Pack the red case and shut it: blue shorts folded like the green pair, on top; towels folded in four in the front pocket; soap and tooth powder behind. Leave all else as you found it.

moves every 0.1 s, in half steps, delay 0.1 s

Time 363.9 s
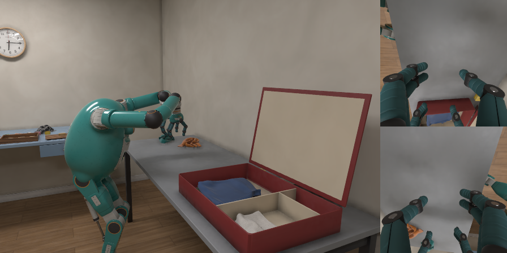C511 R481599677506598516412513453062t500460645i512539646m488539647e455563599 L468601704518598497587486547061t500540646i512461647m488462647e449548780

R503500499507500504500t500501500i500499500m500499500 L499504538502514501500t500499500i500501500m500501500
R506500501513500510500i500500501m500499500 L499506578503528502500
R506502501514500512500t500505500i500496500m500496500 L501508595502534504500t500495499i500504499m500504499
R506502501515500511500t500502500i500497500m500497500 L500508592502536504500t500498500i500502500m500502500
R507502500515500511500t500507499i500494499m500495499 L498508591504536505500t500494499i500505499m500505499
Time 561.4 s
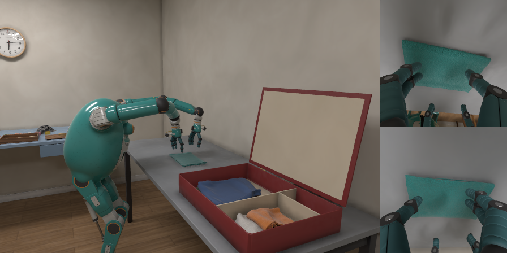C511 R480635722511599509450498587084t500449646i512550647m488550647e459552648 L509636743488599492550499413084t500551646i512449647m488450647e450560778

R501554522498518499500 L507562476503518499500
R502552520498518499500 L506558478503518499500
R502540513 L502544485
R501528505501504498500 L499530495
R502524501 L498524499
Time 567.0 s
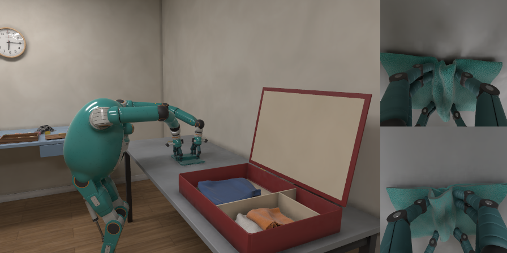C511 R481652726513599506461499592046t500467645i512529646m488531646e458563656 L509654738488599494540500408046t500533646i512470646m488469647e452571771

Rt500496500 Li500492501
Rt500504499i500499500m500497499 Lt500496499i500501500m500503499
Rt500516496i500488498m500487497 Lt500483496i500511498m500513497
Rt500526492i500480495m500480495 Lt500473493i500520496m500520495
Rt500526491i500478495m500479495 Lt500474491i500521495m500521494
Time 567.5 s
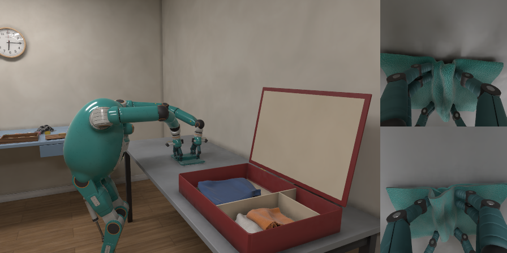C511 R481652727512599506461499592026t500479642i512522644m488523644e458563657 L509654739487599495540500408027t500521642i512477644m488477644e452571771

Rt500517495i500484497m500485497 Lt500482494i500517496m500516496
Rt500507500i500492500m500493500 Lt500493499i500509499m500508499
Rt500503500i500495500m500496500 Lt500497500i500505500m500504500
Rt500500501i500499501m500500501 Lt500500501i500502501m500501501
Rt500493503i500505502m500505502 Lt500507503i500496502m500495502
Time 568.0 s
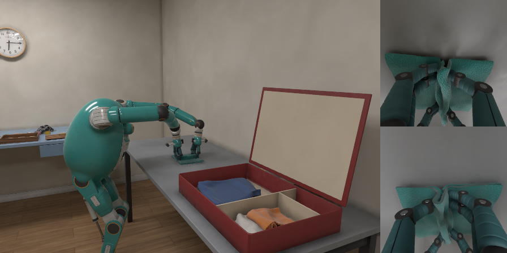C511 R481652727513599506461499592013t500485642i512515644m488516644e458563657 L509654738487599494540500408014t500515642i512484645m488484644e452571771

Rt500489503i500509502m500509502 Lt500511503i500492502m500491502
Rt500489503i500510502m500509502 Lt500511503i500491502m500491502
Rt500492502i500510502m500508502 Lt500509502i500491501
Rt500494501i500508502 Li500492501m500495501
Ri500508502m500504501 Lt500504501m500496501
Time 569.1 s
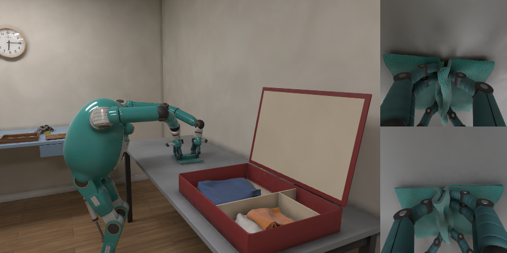C511 R481652727512599506461499592011t500487641i512516643m488515644e458563657 L509655738487599495540500408011t500513641i512485643m488486643e452571771

Rt500511496i500490498m500491498 Lt500489496i500509498m500510498
Ri500491498 Lt500490496
Rt500513495i500489497m500489497 Lt500487495i500511497m500511496
Rt500517492i500486495m500486495 Lt500485493i500512496m500513495
Rt500519491i500484494m500485494 Lt500482492i500515495m500515494
Rt500520490i500483494m500484493 Lt500480490i500516494m500516493
Rt500520490m500483493 Lt500479490i500517494m500517493
Rt500520490
Ri500483493
Rt500521489 Li500517493
Lt500479489m500518493
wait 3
R499486497 L500486500
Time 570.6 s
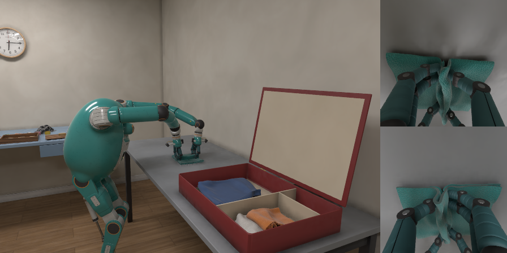C511 R481652727513599506461499592009t500487643i512514645m488513645e458563657 L509654738487599495540500408009t500513643i512486645m488487645e452571771

R498468499 L500468500
R499458502 L500458500i500517493
R497460501i500483493 L498460499
R498462499 L500462500
R500460500 L501460498
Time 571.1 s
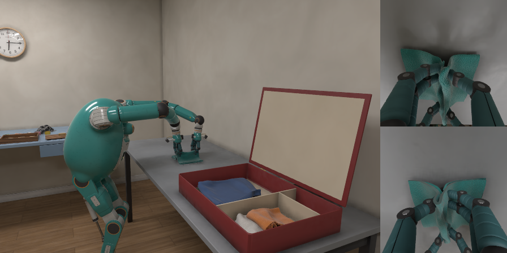C511 R481642727513599506461499592008t500487643i512514645m488513645e458557655 L509645738487599495540500408009t500513643i512487645m488488645e452565773

R500456496498498499500e498468492 L498456499498498499500
R499452490498494499500e499464490 L495452497498496499500
R497448489498492499500e499464486 L495448497497494501500
R500448488497494501500e497468485 L496450495497492501500t500478489i500517493e493466508
R500450488497494501500 L496450495498492499500
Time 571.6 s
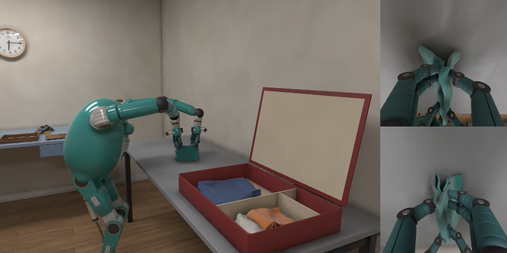C511 R480629724513599505456501590008t500487643i512514645m488513645e458548651 L508632737488599492544498410009t500513643i512487645m488488645e450557776

R499448490498492499500 L496448495498494499500
R499450490498492499500 L494450494497494501500i500517493m500518492
R500450488497492498500 L496450495497492498500
R502462480495484497500 L493460496495484497500
R504472472493474496500 L490472494493476496500i500517493
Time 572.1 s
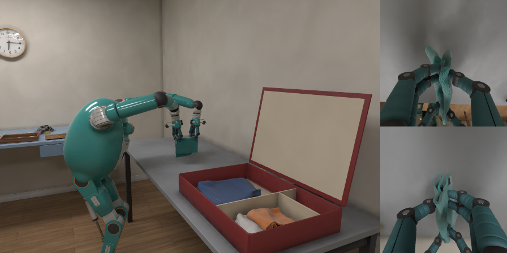C511 R480616721514599504448504585008t500488643i512514645m488513645e457541647 L507619736491599489551495414009t500513644i512487645m488488645e448549780

R505476466491472495500m500483493e498478476 L488476493493470496500
R505476466491472495500e496476475 L486476492491470495500i500517493
R506476469491470495500e496480475 L485478494492470493500t500477488
R506476469494470494500 L486476492492470493500
R507478467494470494500i500482493 L484476491494470494500
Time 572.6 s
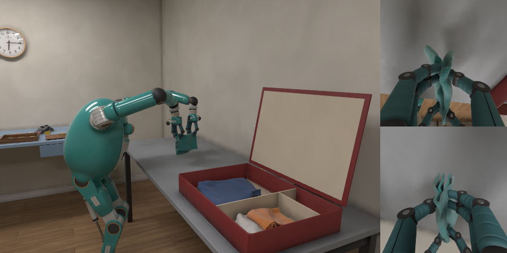C511 R482609712519598502428513568007t500488643i512514645m488512645e456536639 L503612734501598481572486432008t500513644i512488644m488488645e442544788

R509478468492470493500 L485478489494470494500
R510476471493470492500t500521489 L485478489495470493500
R510476471495472493500 L483478490495470493500
R510476471495472493500m500483492 L481478489495470493500
R510478471495470493500i500482492 L484476488496470491500
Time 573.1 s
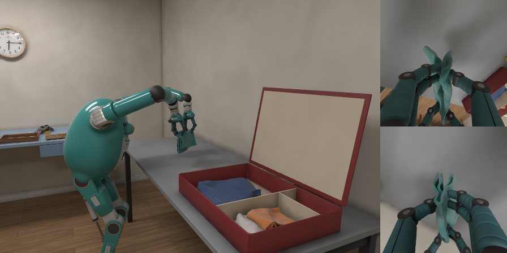C511 R485603704525597502413521545007t500489643i512513645m488512645e455532630 L499606731513597478586478455008t500513644i512488644m488489645e436538794

R509478473496470491500e490482465 L485476487496470491500
R511478472496472491500 L483478486496470491500e483470506
R511484472498472492500 L483484486498472492500e483472502
R513490473498472492500 L485490482498472492500e490478497
R513496473498472492500 L485498482498470492500e494482494
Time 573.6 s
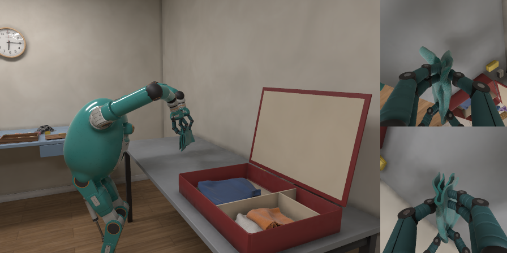C511 R488598697532595507407530520006t500489642i512513645m488512645e453530620 L494601726527594480593469480008t500513644i512489644m488489645e432531795

R515492474499472490500 L486492480499470490500e495476488
R512496475499472490500 L484494479501472491500e498476483
R513496473499472490500 L484496479501472491500
R514496476501472491500 L484498479501470491500
R516490477501472491500 L485490478501470489500
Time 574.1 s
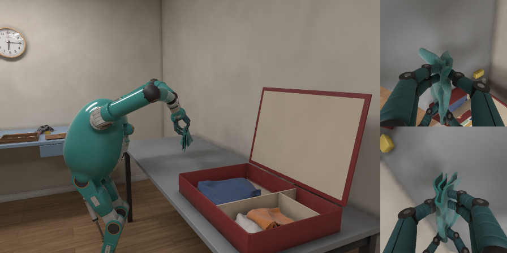C511 R491596691537591516408538495006t500490642i512513645m488512645e451531609 L490599720539591488592461504008t500513644i512489644m488489645e432525791

R516494477501474491500 L484494475502470492500
R516496477502474492500 L484494475502472492500
R515496478502472492500 L484494475503472490500
R514494480503472490500 L485494473503470490500
R514494480503472490500 L486494471503470490500
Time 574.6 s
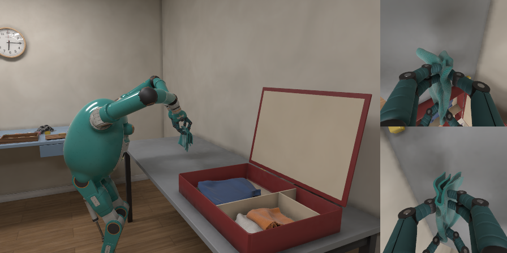C511 R495595685539588527416546472005t500490642i512513645m488512645e448534599 L486597714548588501584453527007t500513644i512489644m488489645e435520779

R514496480502474492500i500482492e485506466 L485494473502474492500
R510498487502484497500 L491496483501482494500
hold
L499504502
hold
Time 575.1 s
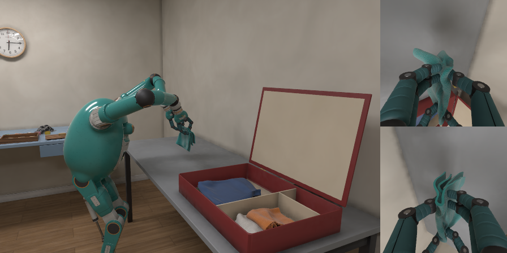C511 R497594683538586533421549463005t500490642i512513645m488512645e446535595 L485596710552585509578449537007t500513644i512489644m488489645e436517772

hold
hold
hold
hold
hold
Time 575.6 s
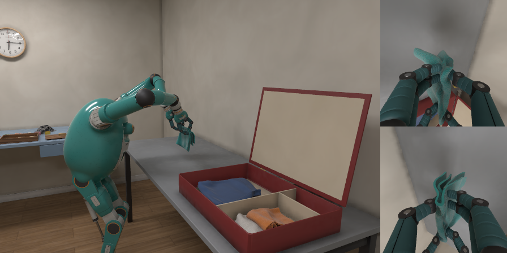C511 R497594683538586533421549463005t500490642i512513645m488512645e446535595 L485596710552585509578449537007t500513644i512489644m488489645e436517772

hold
hold
hold
hold
hold
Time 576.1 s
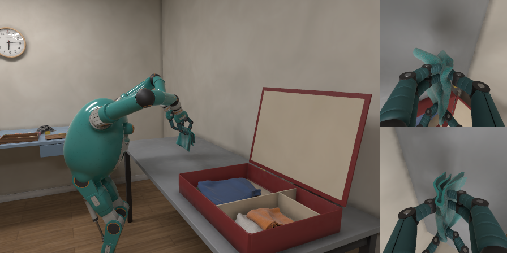C511 R497594683538586533421549463005t500490642i512513645m488512645e446535595 L485596710552585509578449537007t500513644i512489644m488489645e436517772

hold
hold
hold
B500499500
B501497500
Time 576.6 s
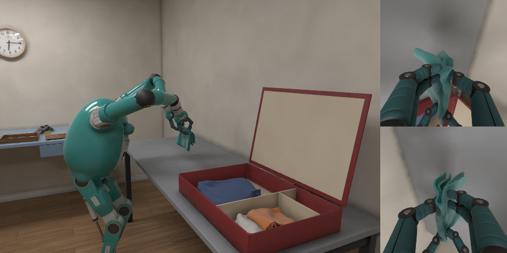C511 R497594683538586533421549463005t500490642i512513645m488512645e446535594 L485596710552585509578449537007t500513644i512489644m488489645e436517772

B502495500
B503493500
B504492500
B505490500
B505488500
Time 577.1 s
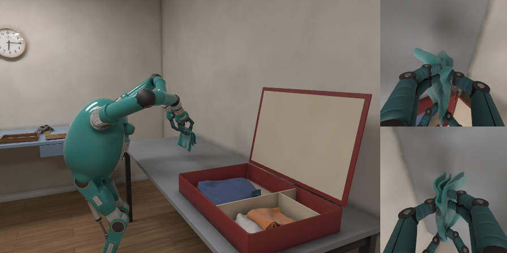C511 R499594679538586533421549463005t500490642i512513645m488512645e448535591 L486596706552585509578449537007t500513644i512489644m488489645e438517768

B506485500
B506483500
B507482500
B508481499
B509479499
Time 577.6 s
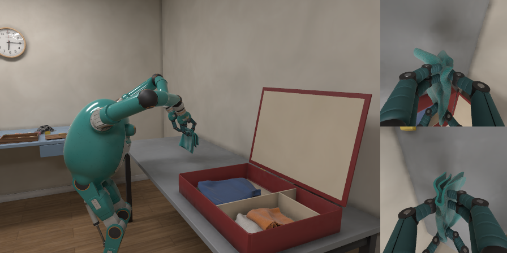C511 R503594670538586533421549463005t500490642i512513645m488512645e452535582 L491596697552585509578449536007t500513644i512489644m488489645e442517759

B510477500
B510476500
B510474500
B511472500
B512471500
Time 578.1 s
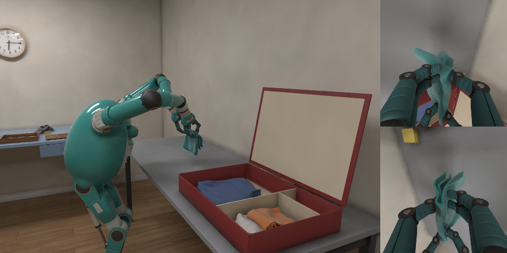C511 R509594657538586533421549463005t500490642i512513645m488512645e458535568 L497596684552585509578449536007t500513644i512489644m488489645e449517746

B513470499
B513469499
B514467500
B514466500
B514465500
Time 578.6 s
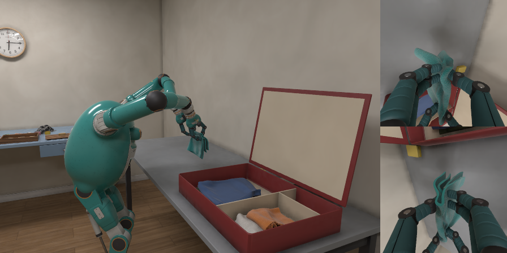C511 R517594640538586533421549463005t500490642i512513645m488512645e466535551 L505596667552585509578449536007t500513644i512489644m488489645e457517729

B515464499
B515463500
B515463500
B516462500
B516461499
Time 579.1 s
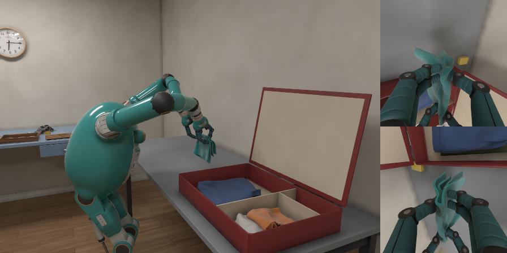C511 R527594620538586533421549463005t500490642i512513645m488512645e475535532 L514596647552585508578449536007t500513644i512489644m488489645e466517709

B516460499
B517460499
B517460500
B517459500
B517459500
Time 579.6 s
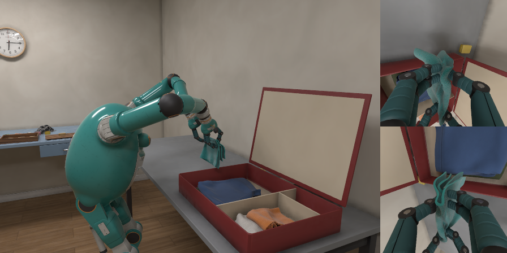C511 R537594598538586533421549463005t500490642i512513645m488512645e485535510 L525596626552585508578449536007t500513644i512489644m488489645e477517688

B517459499
B517459499
B517459500
B517459500
B516459500
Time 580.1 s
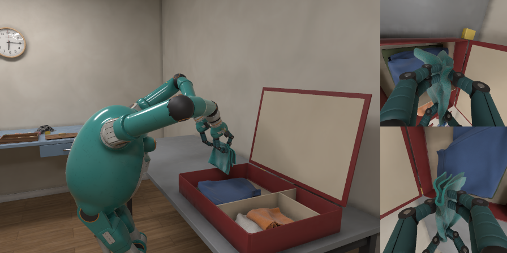C511 R547594576538586533421549463005t500490642i512513645m488512645e496535488 L535596604552585508578449536007t500513644i512489644m488489645e487517666

B516460499
B516461499
B516461500
B516461500
B516462500
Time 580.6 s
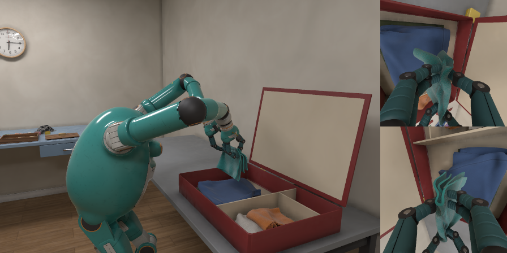C511 R557594555538586533421549463005t500490642i512513645m488512645e505535467 L545596583552585508578449536007t500513644i512489644m488489645e497517645

B516463499
B515464500
B514465500
B514466500
L499498502500500500500 B514466499
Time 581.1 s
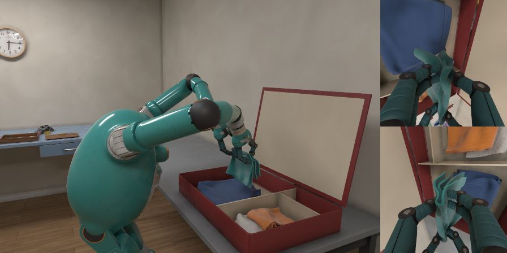C511 R566594536538586533421549464005t500490642i512513645m488512645e514535448 L554596563552585508578449536007t500513644i512489644m488489645e506517625

B513468499
B513469500
B512471500
L499500502 B512472500
B511473500
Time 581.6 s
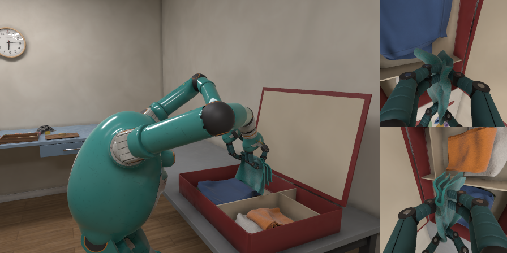C511 R574594520539586533421549464005t500490642i512513645m488512645e522535432 L562596547551585508579449535007t500513644i512489644m488489645e514517609

Ri500482492 B510475500
B510477499
B509478499
B508479500
B508481500
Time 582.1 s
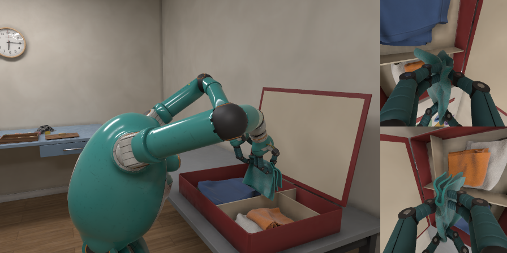C511 R579594507539586533421549464005t500490642i512513645m488512645e527535419 L567596534551585508579449535007t500513644i512489644m488489645e520517597

B507483500
B506485500
B505487500
B505489500
B504491500
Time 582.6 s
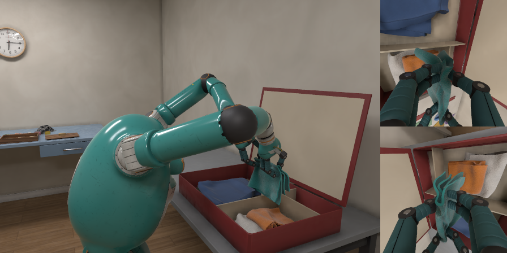C511 R583594499539586533421549464005t500490642i512513645m488512645e531535412 L571596527551585508579449535007t500513644i512489644m488489645e523517589

B503493500
B502494500
B502496500
hold
hold
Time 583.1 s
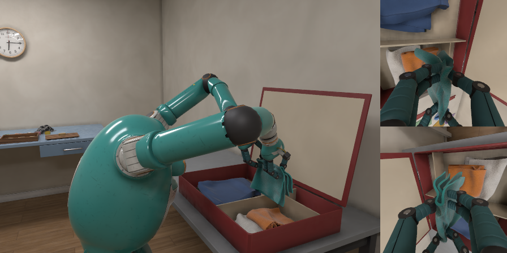C511 R584594496539586533421549464005t500490642i512513645m488512645e532535409 L572596524551585508579449535007t500513644i512489644m488489645e525517586

hold
hold
hold
hold
hold
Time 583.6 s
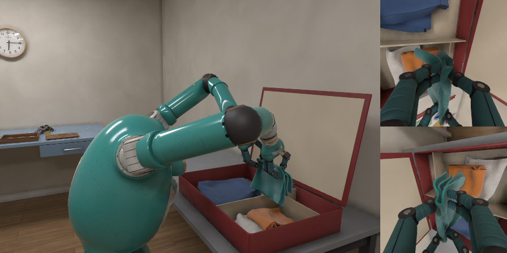C511 R584594497539586533421549464005t500490642i512513645m488512645e532535409 L572596524551585508579449535007t500513644i512489644m488489645e525517587

R500500500 L500500500500500500500
hold
hold
hold
hold
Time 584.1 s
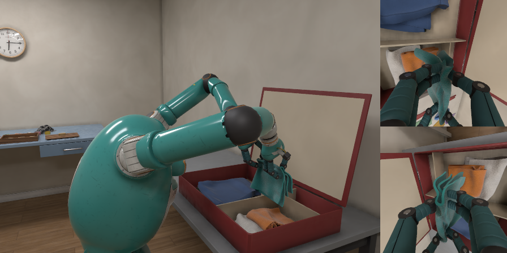C511 R584594497539586533421549464005t500490642i512513645m488512645e532535409 L572596524551585508579449535007t500513644i512489644m488489645e525517586

hold
hold
hold
R513512498503498495500 L512512500500498496500
R526526494503498490500 L524526498503496490500
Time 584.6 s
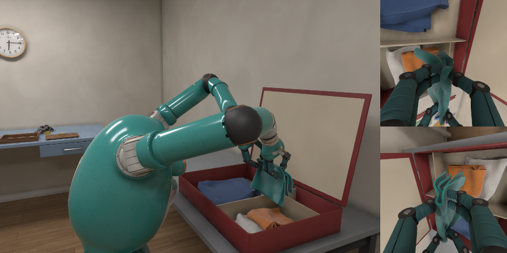C511 R585595497540585534422551464005t500490642i512513645m488512645e532536409 L573597524552585508578448535007t500513644i512489644m488489645e525518586

R533534491504500489500 L532534497506496490500
R533532494507500488500 L532532497507498488500
R533532494507498488500m500483492 L530530496505498487500
R531530495504498489500 L529532498505498487500
R521530496504500489500 L521532500504498489500
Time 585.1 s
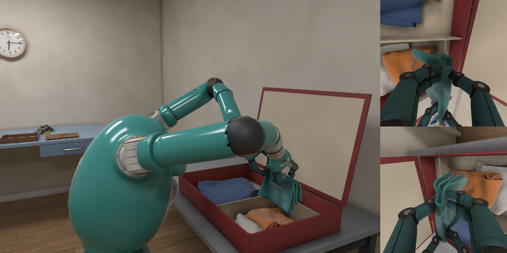C511 R594603496548579538428560466005t500490642i512513645m488512645e534543407 L581606523561578513572439533007t500514644i512490644m488490644e531523579

R513532498504500489500 L512532502503500490500
R508532498505500491500 L508530502505500491500t500476487
R507530500505500491500 L507532504505498491500e511512476
R507532500503500490500 L507532504503498490500e513514477
R507530500502500492500e504520498 L507528504503500490500
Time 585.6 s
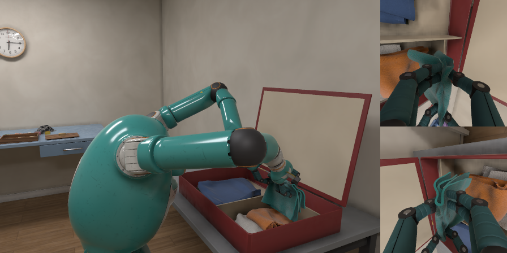C511 R597612496554574541433567468005t500490642i512512645m488511645e535549406 L584614523567573516567432531007t500514644i512490644m488490644e534528574

R504518500503502495500e501512498 L502518504504500493500
R503502499e498500499 L501504503
hold
hold
Rm500483492
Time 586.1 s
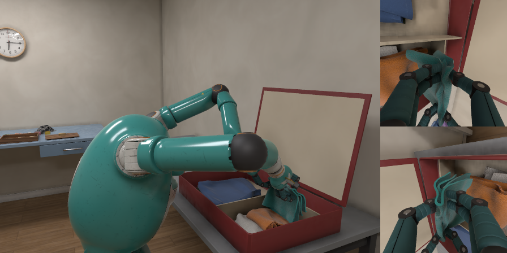C511 R597614496556572542434569469005t500490642i512512645m488511645e535551406 L585617523569571516565430530007t500514644i512490644m488490644e535529572

hold
hold
hold
R502498497500500500500
hold
